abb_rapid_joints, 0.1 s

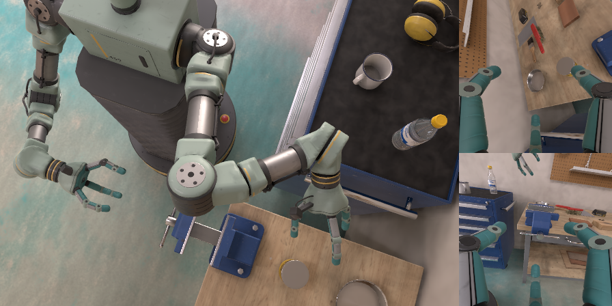R joints 28 16 -26 109 -110 78 -135, 434 64 141, -1 99 -12, 92 -3 -39, 104, tips 0 -61 146, 52 30 146, -52 30 146. L joints 112 9 81 124 78 121 93, 369 611 298, 71 37 -60, 14 -91 -39, 125, tips 0 72 147, 61 -35 147, -61 -35 147. Torso joints 386. Camera 430 390 1186, -19 -6 -98, -34 94 1
T_ROB_R: MoveAbsJ [28.1,15.5,-25.7,109.4,-109.7,78.5,-135.3], vmax, fine, tool0;
T_ROB_R: g_MoveTo 104.5;
T_ROB_R: Set_thumb [0.0,-60.8,146.4];
T_ROB_R: Set_index [51.9,30.0,146.4];
T_ROB_R: Set_middle [-51.9,30.0,146.4];
T_ROB_L: MoveAbsJ [111.9,8.9,80.6,124.3,78.0,121.5,93.2], vmax, fine, tool0;
T_ROB_L: g_MoveTo 125.1;
T_ROB_L: Set_thumb [0.0,71.6,146.6];
T_ROB_L: Set_index [60.7,-35.0,146.9];
T_ROB_L: Set_middle [-60.7,-34.9,146.9];
Set_torso [386.1];

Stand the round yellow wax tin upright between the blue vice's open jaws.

T_ROB_R: MoveAbsJ [25.5,8.0,-27.2,99.1,-110.0,75.9,-137.0], vmax, fine, tool0;
T_ROB_R: g_MoveTo 106.3;
T_ROB_R: Set_thumb [0.0,-61.1,146.3];
T_ROB_R: Set_index [52.7,30.5,146.0];
T_ROB_R: Set_middle [-52.7,30.5,146.0];
T_ROB_L: MoveAbsJ [102.9,8.3,85.4,119.8,82.9,120.8,96.8], vmax, fine, tool0;
T_ROB_L: g_MoveTo 127.1;
T_ROB_L: Set_thumb [0.0,72.1,146.4];
T_ROB_L: Set_index [62.1,-35.7,146.4];
T_ROB_L: Set_middle [-62.1,-35.7,146.4];
